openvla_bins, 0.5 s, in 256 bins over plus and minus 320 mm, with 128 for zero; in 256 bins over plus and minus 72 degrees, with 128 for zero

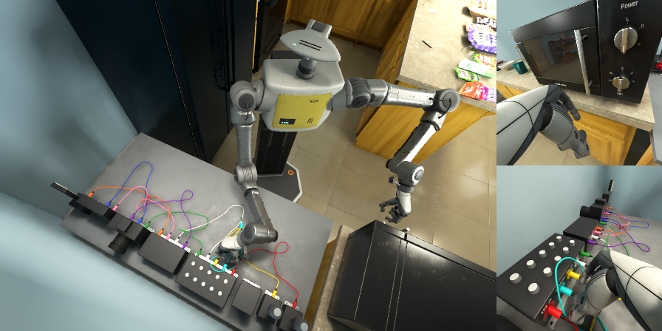R -91 422 1068, -5 84 54, -94 -23 26, 12, tips 17 32 122, 17 73 124, 7 47 80, -11 44 71. L 634 229 1118, -39 54 74, -32 -84 44, 10, tips 17 -32 123, 18 -70 124, 7 -47 81, -11 -43 71. Base. Camera 1229, 4 -47 -88

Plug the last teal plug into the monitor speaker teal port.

134 117 129 130 95 73 26 128 128 128 128 128 128 128 128 128 128 128 128 128 128 128 128 128 128 26 128 128 128 128 128 128 128 128 128 128 128 128 128 128 128
